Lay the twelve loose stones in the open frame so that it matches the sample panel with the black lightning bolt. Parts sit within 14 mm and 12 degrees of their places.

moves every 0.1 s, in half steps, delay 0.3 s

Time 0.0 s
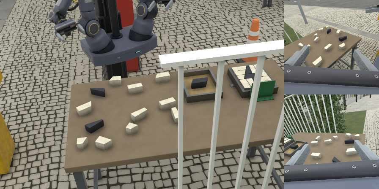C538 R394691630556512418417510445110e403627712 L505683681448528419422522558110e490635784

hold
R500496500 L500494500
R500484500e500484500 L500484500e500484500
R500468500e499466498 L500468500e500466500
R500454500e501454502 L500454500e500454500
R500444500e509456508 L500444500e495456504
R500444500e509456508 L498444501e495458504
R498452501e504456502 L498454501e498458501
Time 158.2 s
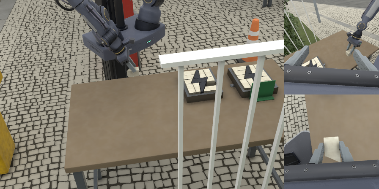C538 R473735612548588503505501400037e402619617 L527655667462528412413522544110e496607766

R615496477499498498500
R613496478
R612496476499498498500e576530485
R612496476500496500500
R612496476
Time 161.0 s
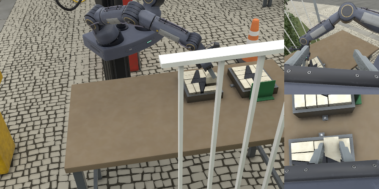C538 R572737591547588506512500401037e475655611 L527656667462528412413522544110e496607766

R495532504
R497528500
R497526500
R496522501
R497518502
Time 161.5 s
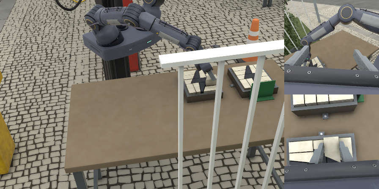C538 R572741591547588507513501401037e476658610 L527656667462528412413522544110e496607766

R497514500
R497510500
R498506501499500498510
R498502501499500498509
R498498501
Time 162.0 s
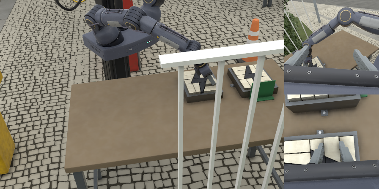C538 R571747591548588507513501401037e477662610 L527656667462528412413522544110e496607766

hold
hold
hold
hold
hold
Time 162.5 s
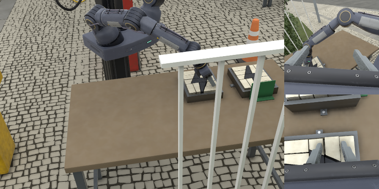C538 R572748591548587506513500401046e477662610 L527656667462528412413522544110e496607766

R498478501
R498454501
R497428502
R492416503500500500540
R474408512500500500540e467434502
R454412525501500502540
R429424538500500500540
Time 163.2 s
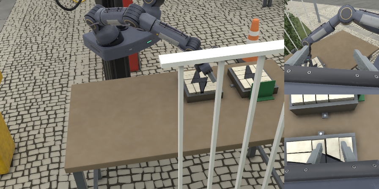C538 R571741591548587506513500401046e476657611 L527656667462528412413522544110e496607766

R415442546500500500540
R413458544500500500540
R423464540501500502540
R441474531
R455478523
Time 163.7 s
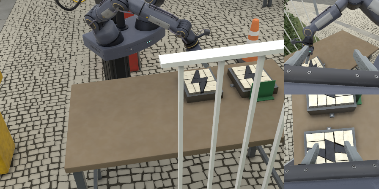C538 R559721598548587506513500401069e462636613 L527656667462528412413522544110e496607766

R474488512
hold
hold
hold
hold
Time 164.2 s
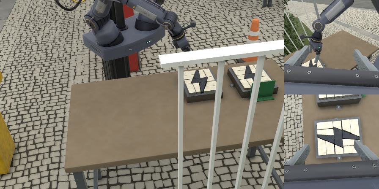C538 R545714605548588506513500401109e451624616 L527655667462528412413522544110e496607766

hold
hold
hold
hold
hold
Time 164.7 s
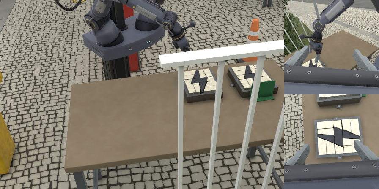C538 R545715605547588506513500401109e451624616 L527656667462528412413522544110e496607766

hold
hold
hold
hold
hold
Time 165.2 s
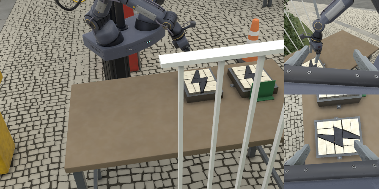C538 R545715605547588506513500401109e451624616 L527656667462528412413522544110e496607766

done
